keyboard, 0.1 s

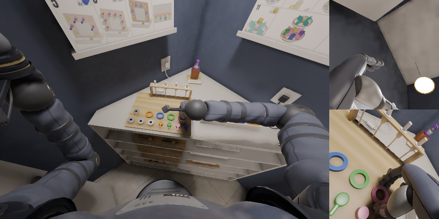R 94 491 339, -1 100 0, 6 0 100, 39, tips 15 17 125, 24 71 126, 7 71 125, -10 40 66, -21 39 59. L -232 -41 208, 62 -70 35, 67 71 24, 96, tips 15 12 123, 21 -106 124, 4 -106 125, -13 -107 122, -28 -104 102. Camera 1394, 0 78 62, 100 0 0

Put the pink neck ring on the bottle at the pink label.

R> x15 thumb 1 5 -1 middle 0 -5 -1
